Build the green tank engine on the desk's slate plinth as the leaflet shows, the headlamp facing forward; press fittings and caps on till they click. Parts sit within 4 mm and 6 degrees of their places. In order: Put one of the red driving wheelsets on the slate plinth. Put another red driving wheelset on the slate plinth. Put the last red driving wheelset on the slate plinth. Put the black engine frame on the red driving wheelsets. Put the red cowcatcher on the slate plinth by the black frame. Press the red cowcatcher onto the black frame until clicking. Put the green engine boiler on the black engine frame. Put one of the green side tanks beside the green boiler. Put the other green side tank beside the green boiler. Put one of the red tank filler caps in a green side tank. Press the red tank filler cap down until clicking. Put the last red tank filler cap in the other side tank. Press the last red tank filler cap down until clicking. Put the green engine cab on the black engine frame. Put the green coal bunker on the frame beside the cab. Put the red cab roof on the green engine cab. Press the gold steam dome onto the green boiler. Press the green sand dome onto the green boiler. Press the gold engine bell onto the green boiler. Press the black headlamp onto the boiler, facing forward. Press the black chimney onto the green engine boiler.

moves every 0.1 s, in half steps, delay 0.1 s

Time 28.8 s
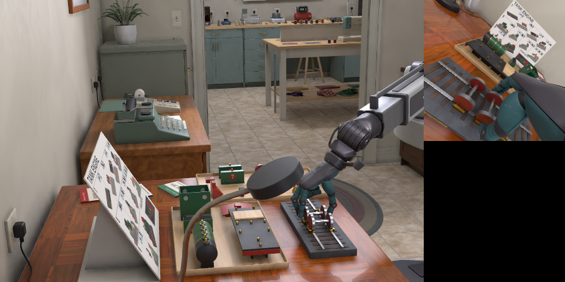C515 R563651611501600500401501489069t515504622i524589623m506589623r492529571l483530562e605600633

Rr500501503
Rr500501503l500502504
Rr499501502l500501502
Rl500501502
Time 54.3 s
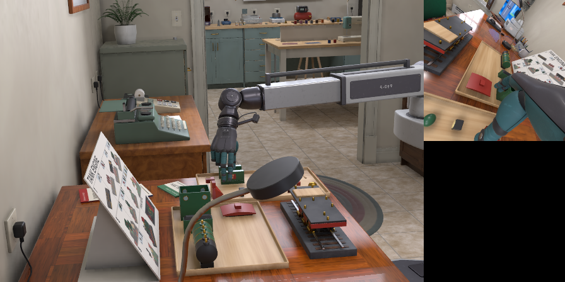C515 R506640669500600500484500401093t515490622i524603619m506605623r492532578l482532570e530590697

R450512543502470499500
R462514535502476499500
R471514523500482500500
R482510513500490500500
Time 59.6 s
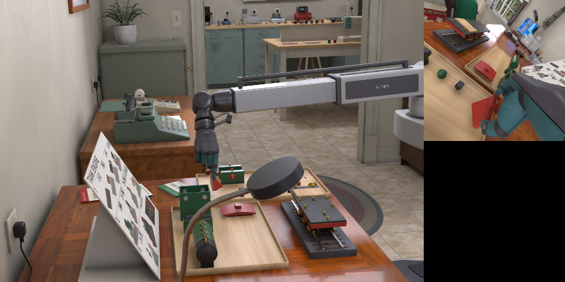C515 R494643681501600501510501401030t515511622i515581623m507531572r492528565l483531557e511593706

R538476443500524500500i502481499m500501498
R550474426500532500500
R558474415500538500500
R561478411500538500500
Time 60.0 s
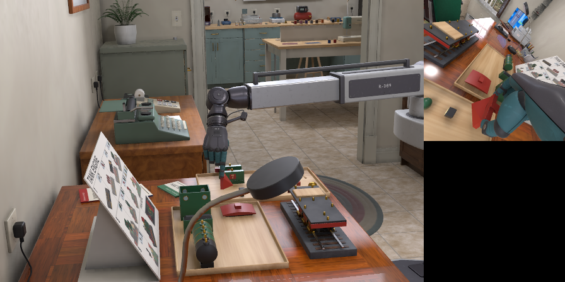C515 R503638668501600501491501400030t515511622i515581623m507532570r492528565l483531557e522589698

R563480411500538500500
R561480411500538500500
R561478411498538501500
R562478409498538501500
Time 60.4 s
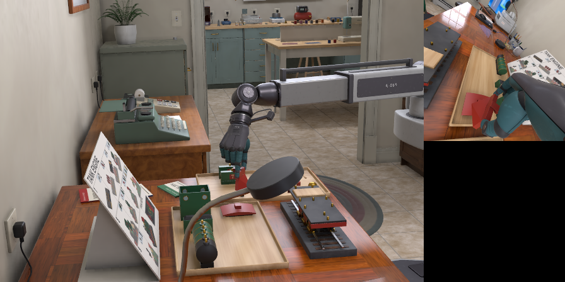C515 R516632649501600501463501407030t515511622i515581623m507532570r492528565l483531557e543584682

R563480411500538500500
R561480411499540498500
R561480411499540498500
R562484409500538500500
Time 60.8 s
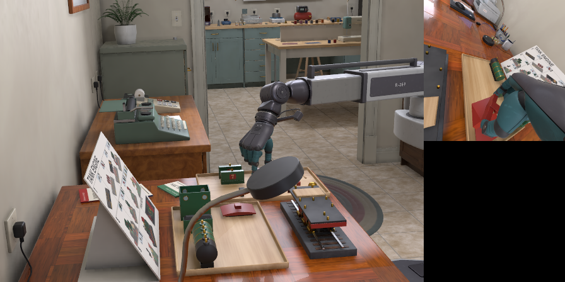C515 R530627630501600500437501422030t515511622i515581623m507532570r492528565l483531557e562580664

R561490411500538500500
R561496411500538500500
R560500410500538500500
R562504409500538500500
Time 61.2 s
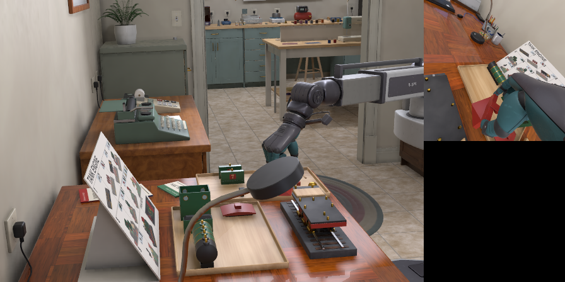C515 R543624611501600500418501443030t515511622i515581623m507532570r492528565l483531557e579578645

R563504411500538500500
R561504411499538498500
R559504412499538498500
R556506416500536500500
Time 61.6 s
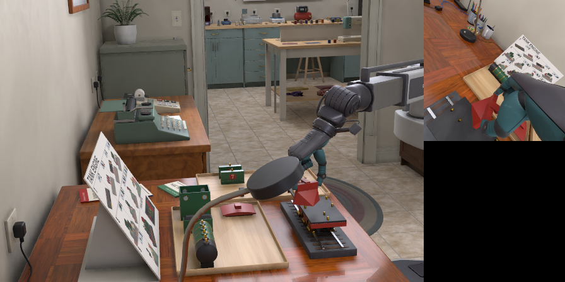C515 R556624593501600500405501468030t515511622i515581623m507532570r492528564l483531557e594578623

R547514429500530500500
R537526444500524500500
R522546464502514499500
R509562482501506497500
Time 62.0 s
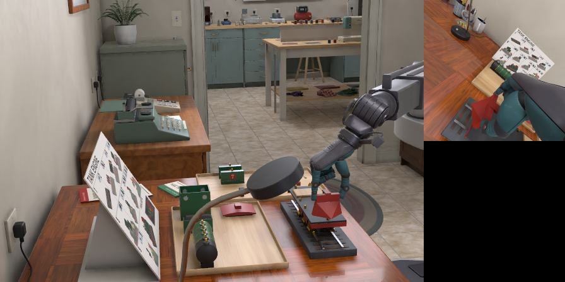C515 R566628579500600500401500488030t515511622i515581623m507532570r492528564l483531557e604580604

R504562494499502498500
R501548497
R499528498
hold
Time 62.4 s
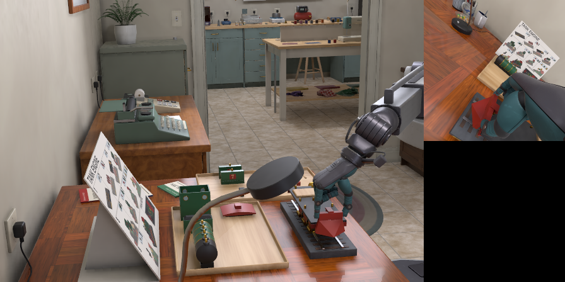C515 R567639578501600500400501490030t515511622i515581623m507532570r492528564l483531557e606589602

hold
hold
R498506501
R498508505
R497510504
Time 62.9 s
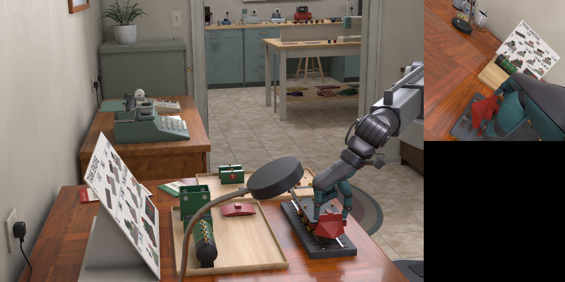C515 R566639578501600499401501490030t515511622i515581623m507532570r492528564l483531557e605590602

R498510501
R499512498
R499512498
R499512498
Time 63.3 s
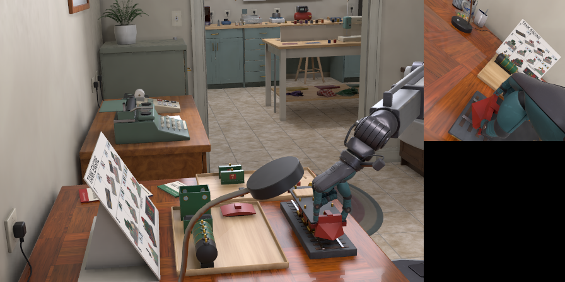C515 R566641579501600499401501490030t515511622i515581623m507532570r492528564l483531557e605592603

R499510498
R499508498
hold
hold
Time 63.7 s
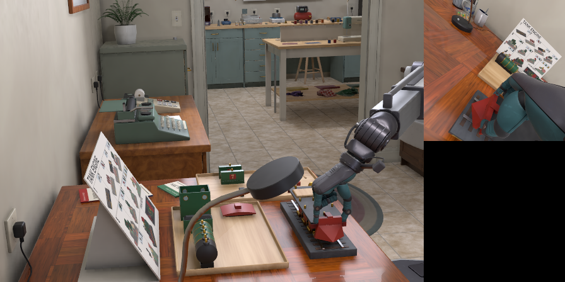C515 R566642579501600499401501490030t515511622i515581623m507532570r492528564l483531557e605593603

hold
R498508496
R498510496
R499510498
R499508498
hold
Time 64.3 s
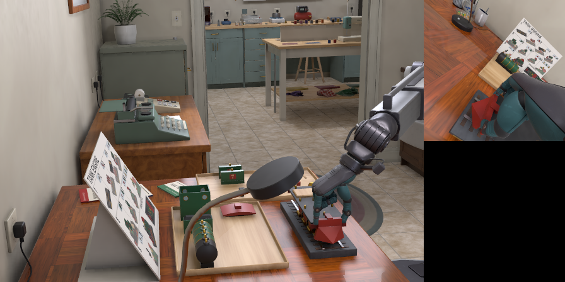C515 R566643579501600499401501490030t515511622i515581623m507532570r492528564l483531557e605594603

hold
hold
hold
R499506498
hold
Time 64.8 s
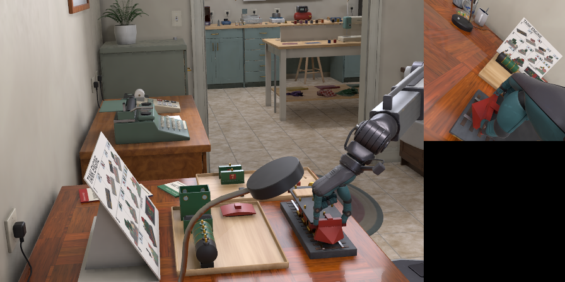C515 R566643579501600499401501490030t515511622i515581623m507532570r492528564l483531557e605594603

hold
R496506497t501512498i501486499
Rt500504500i500495500
Rt500499500i500501500r500500501
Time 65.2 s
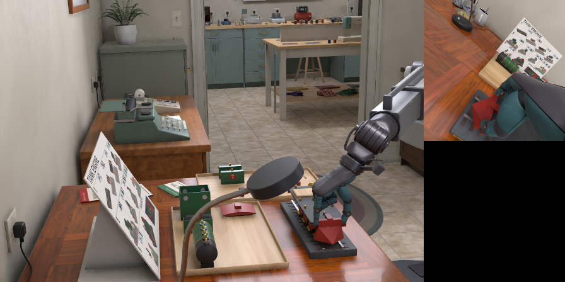C515 R566643579501600499401501490030t515511622i515581623m507532570r492528564l483531557e605594603

Rr500500501
Rt500499500i501501500r500500499
Rr500500499
Rt499497500i500503500
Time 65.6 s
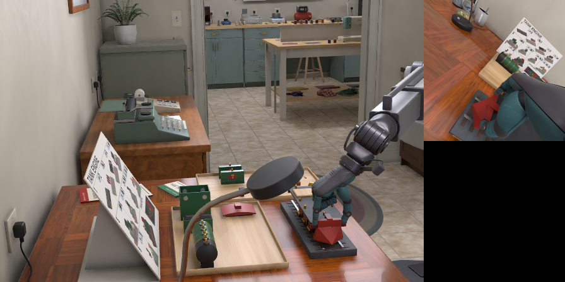C515 R566643579501600499401501490033t516509622i515583623m507532570r492528565l483531557e605594603

R499504498t500496500i500504500
Rt500496500i500503500
Rt499497499i500501500
hold
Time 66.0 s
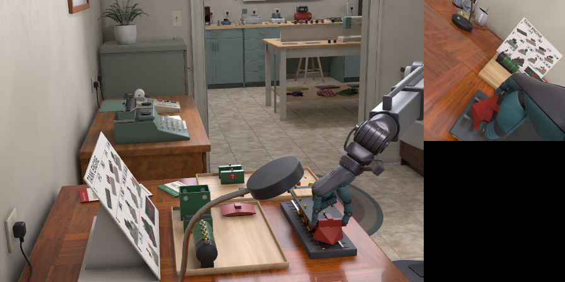C515 R566643579501600499401501490038t516506623i516586623m507532570r492528565l483531557e605594603

Rt499500500
Rt500501500
hold
Rt500501500
Rt499490500i505509499
Rt500485500i506512498
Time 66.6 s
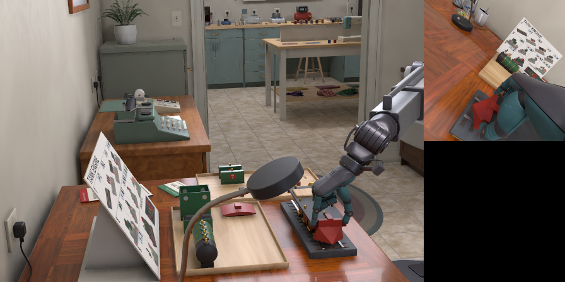C515 R566643579501600499401501490039t516505622i516587623m507532570r492528565l483531557e605594603

Rt499482499
Rt499483497i503509497
Rt500495499i502509497
Rt500503501i501509497
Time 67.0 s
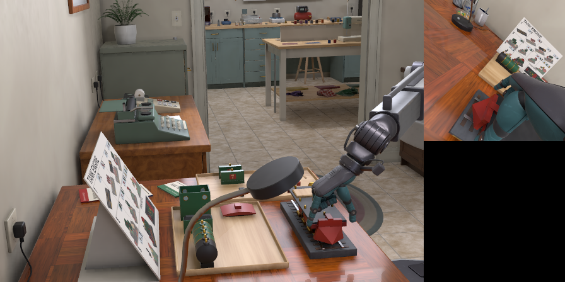C515 R566643579501600499401501490067t515484621i522601620m507532570r492528565l483531557e605594603

Ri501509496
Rt500504501i501509496
Rt500502500i501508496
Ri501508495
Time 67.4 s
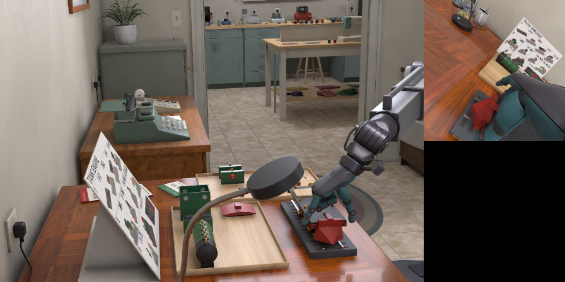C515 R566643579501600499401501490068t515489622i523612615m507532570r492528565l483531557e605594603

Ri500508495
Ri501510494
Ri501510493
R499502498
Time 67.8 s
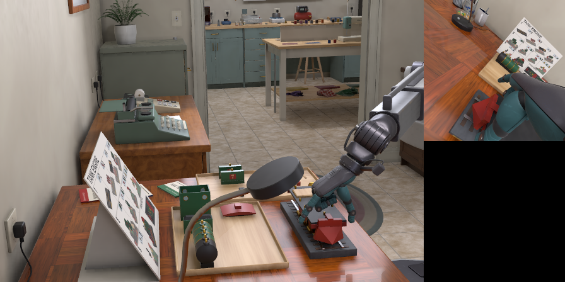C515 R566643579501600499401501490073t515490622i524623609m507532570r492528565l483531557e605594603

R499484498500502500500i500504497
R499466498500504500500
R499464503500510500500
R498470505501518497500
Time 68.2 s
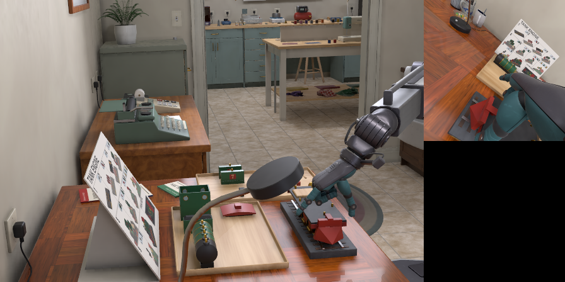C515 R566639579501600499400501491075t515490622i525628605m507532570r492528565l483531557e605591603

R497482508500526496500
R496494511502532495500
R496500513502536495500
R496500513500538496500
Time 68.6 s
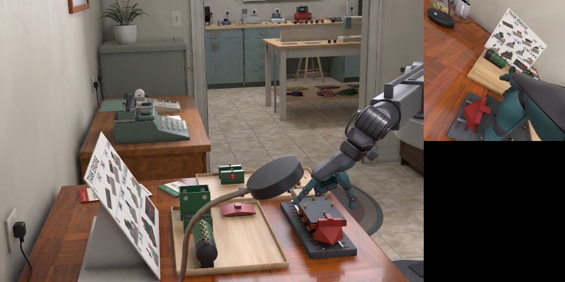C515 R566634582504600499401504513075t515490622i524628605m507532570r492528565l483531557e605586600

R496502513499538494500
R497502513499536494500
R497502513499536494500
R498502514500536496500
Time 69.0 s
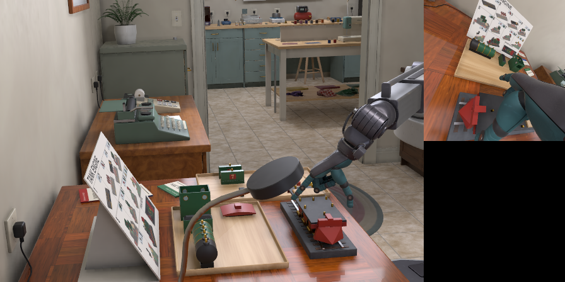C515 R566633585507600496408508539075t515490622i524628605m507532570r492528565l483531557e602584597

R496504515500538496500
R496504513499538494500
R497502513497536495500
R498502514497536495500
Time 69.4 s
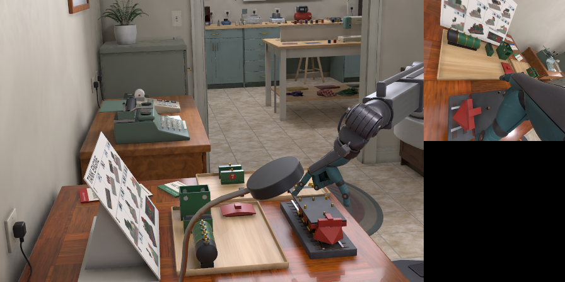C515 R566633588509599492423512563075t515490622i524628605m507532570r492528565l483531557e598583595

R496502515497536495500
R496502513497538495500
R497502513498536496500
R498504514498536496500
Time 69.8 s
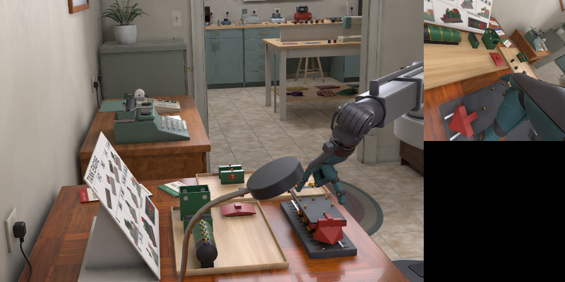C515 R565633592509599487444516581075t515490622i524628605m507532570r492528565l483531557e593582594

R498504514496536497500
R498502514496536496500
R498502514496536497500
R497506513496536497500
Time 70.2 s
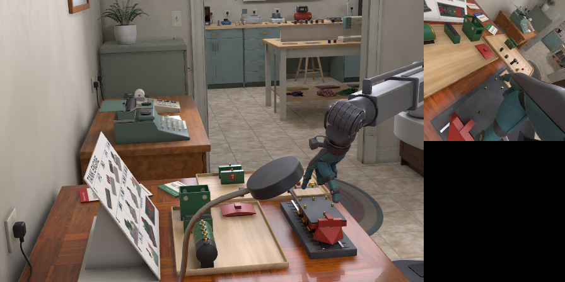C515 R565632595506598482468519593075t515490622i524628605m507532570r492528565l483531557e589581595

R498512510496530497500
R497520508496524497500
R498528505497516499500
R498532501500508500500
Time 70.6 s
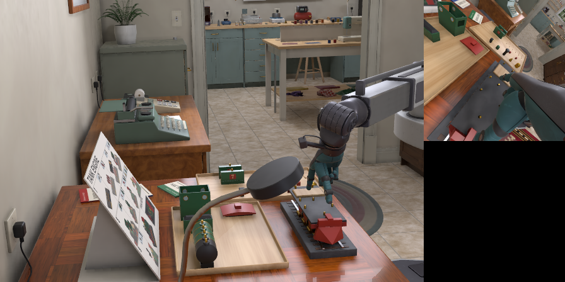C515 R565635598503597478488522597075t515490622i524628605m507532570r492528565l483531557e585582597

R497524499500504500500
hold
R499504498
hold
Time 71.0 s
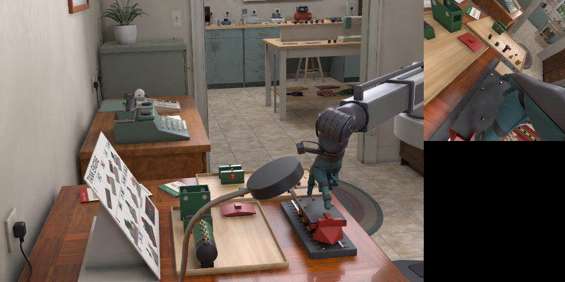C515 R565638598502597477491523597075t515490622i524628605m507532570r492528565l483531557e584586598

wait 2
R499510498502500499500
R499516498
R499518498
R499518498
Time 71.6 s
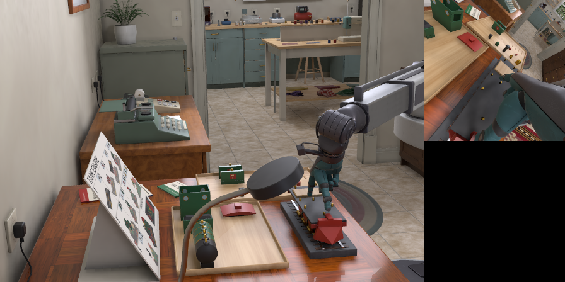C515 R565639598503598478491522597075t515490622i524628605m507532570r492528565l483531557e584587598

R499520498
R499520498
R499518498
R499520498i500501499
